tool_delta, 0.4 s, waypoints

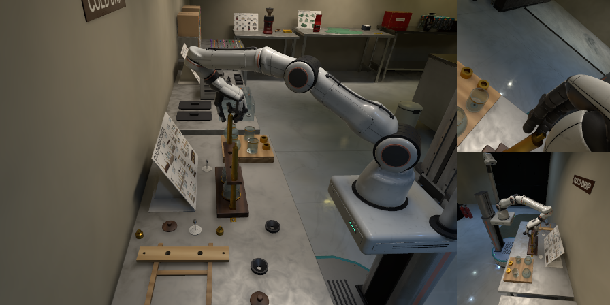R 18 534 1151, 0 100 0, 99 0 13, 30, tips 21 41 177, 33 92 178, 8 93 178, -14 57 93, -31 56 84. Base. Camera 840, 2 53 85, 100 -3 0

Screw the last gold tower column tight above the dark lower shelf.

R499501500500500494499i500500500m500501500r500500500l501500500
